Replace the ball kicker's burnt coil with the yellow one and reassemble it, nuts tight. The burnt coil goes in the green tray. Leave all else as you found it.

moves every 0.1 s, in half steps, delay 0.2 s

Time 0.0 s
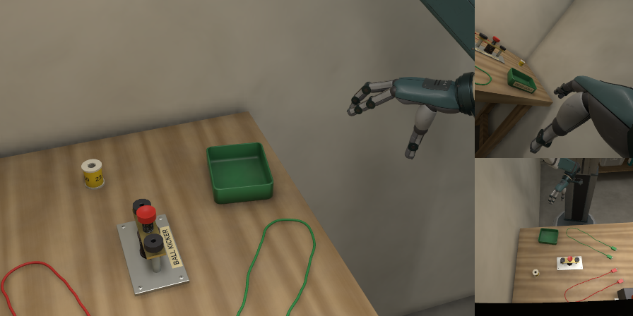C538 R559654466456588517422453541096t515488623i521606624m504606625e549558476

hold
B505500500
B518500500
B532500500
B537500500
B529500500
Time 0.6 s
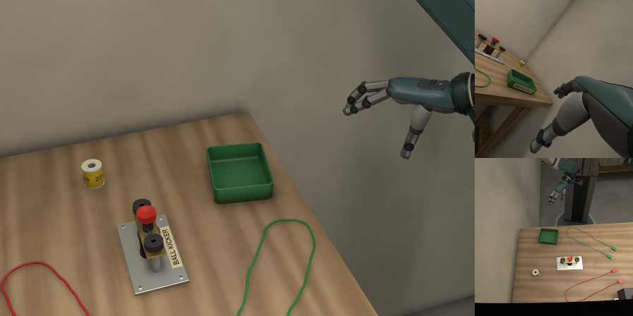C538 R553653466455588517422452541096t515488623i521606624m504606625e543558475

B514500500
hold
hold
hold
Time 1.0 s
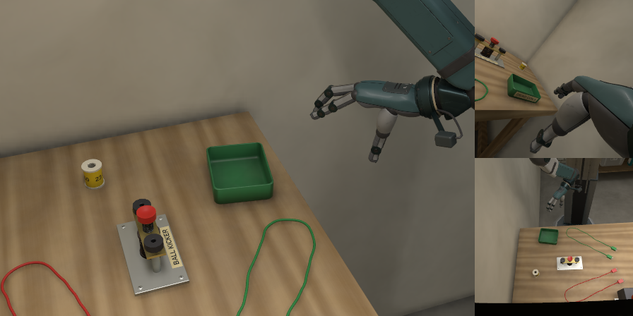C538 R544654465456588517422453541096t515488623i521606624m504606625e535557474

hold
hold
hold
hold
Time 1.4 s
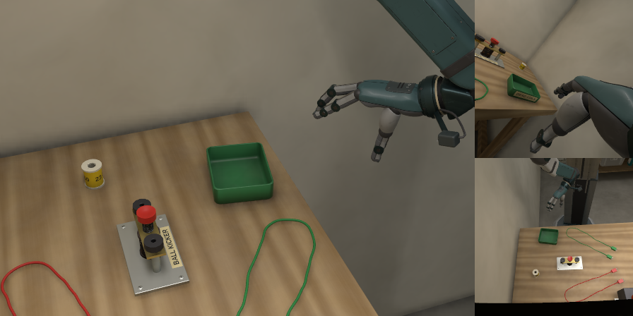C538 R544654465456588517422453541096t515488623i521606624m504606625e535558474

Ri499500500m500491500
Ri497500500m500470494
Ri495500500m501447474
Ri495500500m502448453
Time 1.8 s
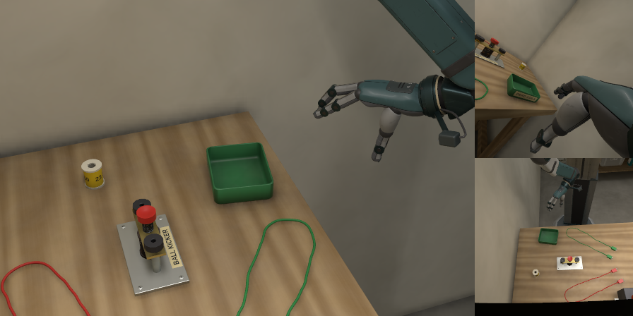C538 R545654465456588517422453541096t515488623i521606624m504601625e535558474

Rm502468456
Rm501489473
hold
hold
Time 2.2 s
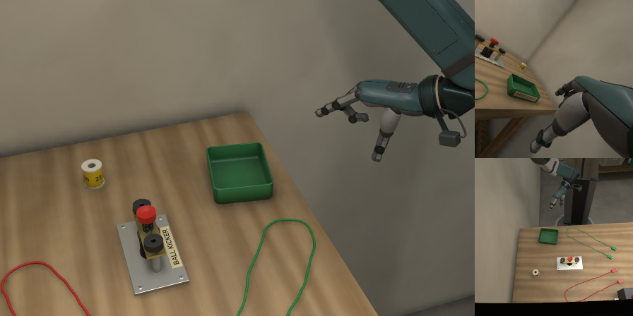C538 R545654465456588517422453541072t515488623i516605624m506544579e535558474

hold
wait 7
R478498492498494496500t500506502i500488502
R454498483497486493500t500511502i500483502
R429496476498480489500t500511501i500484501
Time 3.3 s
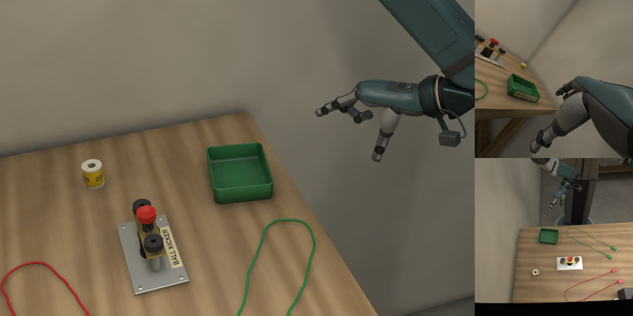C538 R544654465456588517422453541071t515488623i515605624m506543575e535558474

R414496470497478486500t500512500i500489500
R406494467497478483500t500509500i500489500
R402494462497478483500t500510500i500488500
R401494461497480483500t500511500i500489500
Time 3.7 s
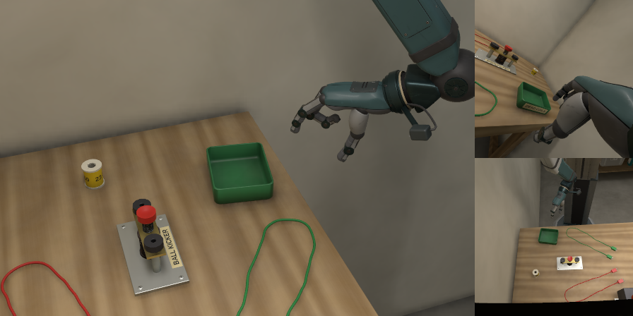C538 R527653458463593508412462529046t515503625i515584626m506543575e529539462

R399494460498482482500t500509500i500489500
R400494462498484482500t500509500i500494500
R400494462498484482500t500509500i500496500
R401494461500486483500t500510500
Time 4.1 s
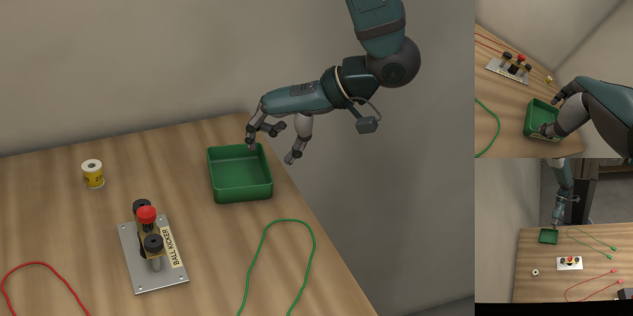C538 R506652451474597503405474517028t515514625i515571626m506543575e528523451

R399494460500486483500t500501499i500495499m500500499
R399494460500488483500t500503500i500499500m500501500
R401496461500490483500t500503499i500497499
R405496461500490483500t500508499i500494499m500500497
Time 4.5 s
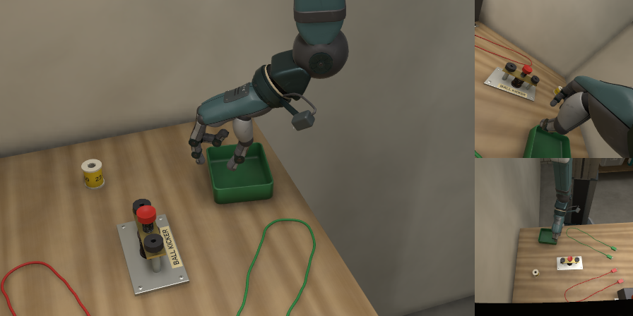C538 R488652444485599501402485508020t515521624i516569625m506543574e529517446

R412496466501492484500t500501500i500499500m500499500
R426496471501492488500t500500501i500503500m500500501
R441496476501494491500t500498501m500500502
R467498484
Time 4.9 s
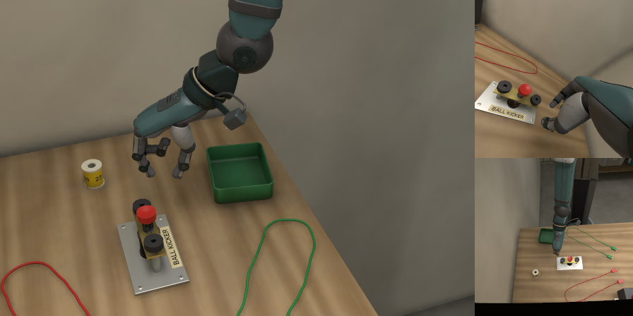C538 R469651437497600500400497502014t515525624i516566625m506543573e528516440

R489498495499500497500
R501500498
hold
hold
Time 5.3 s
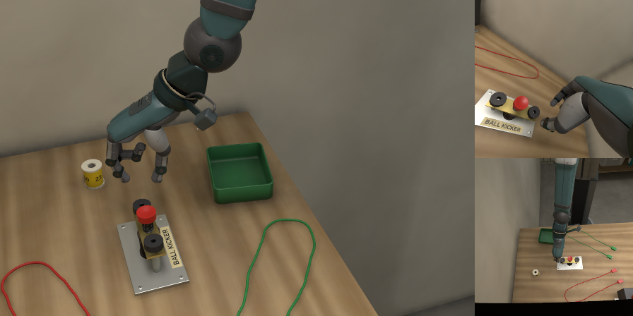C538 R463651434500600500400500500018t515524625i516570625m506543574e528518438

hold
R499522502
R499544502
R499554502
R502546501
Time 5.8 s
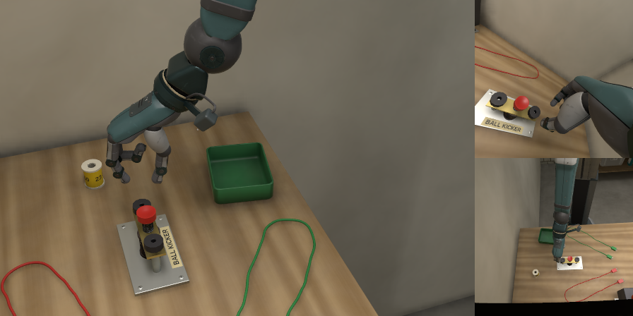C538 R463652434500600500400500500018t515524625i516570625m506543574e528519438

R519528504
R535510502
R521500483499496502500
R499498463500492500500
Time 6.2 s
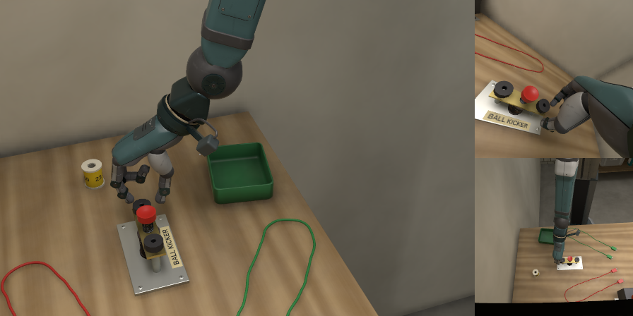C538 R465662435500600500400500500018t515524625i516570625m506543574e526526438

R500500451500490500500i500497500
R509500448500490500500
R478500461i502490500
R440500485i502489499
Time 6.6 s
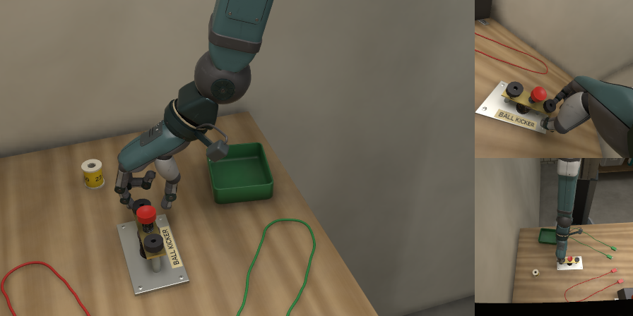C538 R466661430500600500400500496022t515524625i514577626m506543574e526526436

R451500515500504500500i501496500
R489500536500508500500i500501500
R498498545500508500500
R493500549500508500500t494503499i499502500
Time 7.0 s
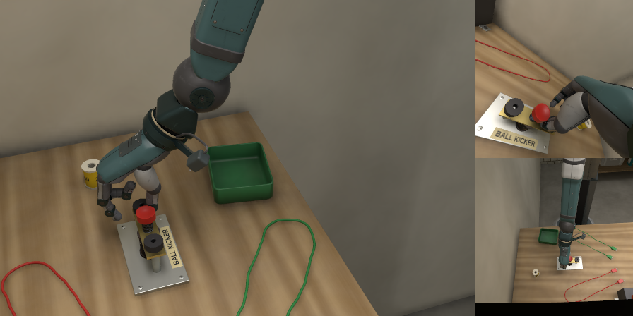C538 R459662427500600500400500495019t521521625i516567625m506543574e526529435

R520500538t493508499
R557500513t493511498
R557498464500492500500t497505499
R522498430500486500500t499501500
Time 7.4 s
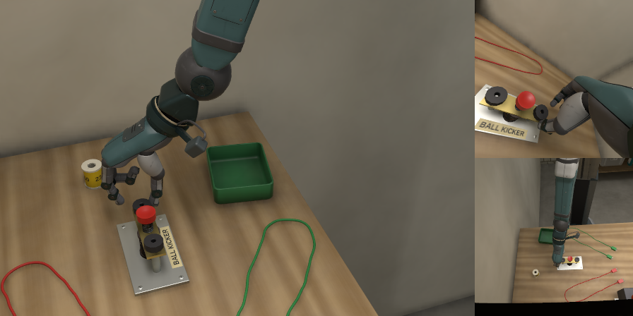C538 R461662435500600500400500500021t517521625i515569625m506543574e526529438

R470500441t502499500
R440500471i503487499
R446498526500506500500t501499500i501495499
R482500568500512500500i500499500
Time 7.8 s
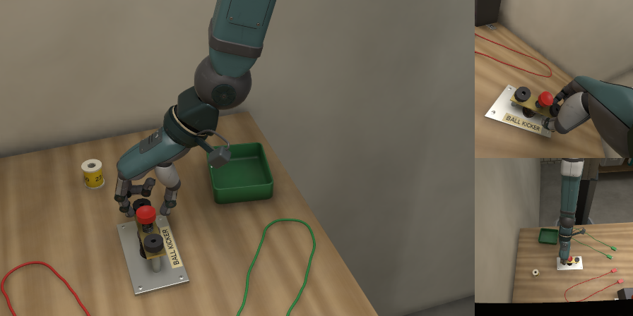C538 R465662426500600500400500494018t514525624i514573626m506543574e526527434

R530498562501510503500
R559498526t489509499
R552502470500494500500t495506499
R519500430500486500500t499502500
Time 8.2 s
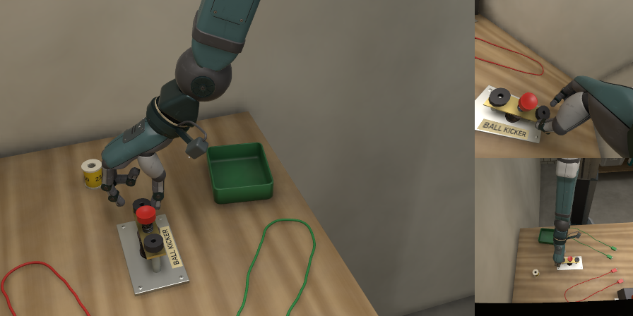C538 R461661434500600500400500500022t518520625i515570625m506543574e526528438

R471502436
R442502472t501499500i503488499
R447498531500506500500i501495499
R481498570500512500500i500499500
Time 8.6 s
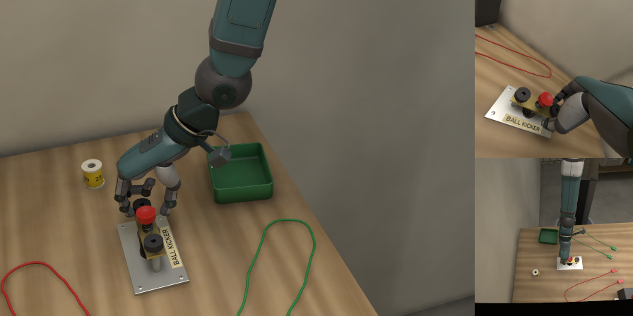C538 R465661426500600500400500494018t514525624i515573626m506543574e526527433

R528498558500510500500
R559498524t490510499
R554500471500494500500t496506499
R521498432500486500500t499502500
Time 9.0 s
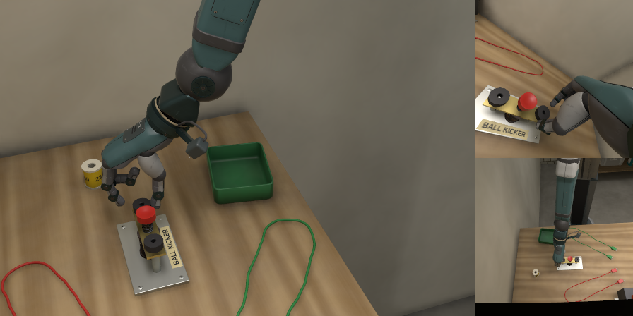C538 R461661434500600500400500500022t518519625i515569625m506543574e526528438

R471500436500488500500
R442502472i502488499
R446498529500506500500
R481500567500512500500i500499499
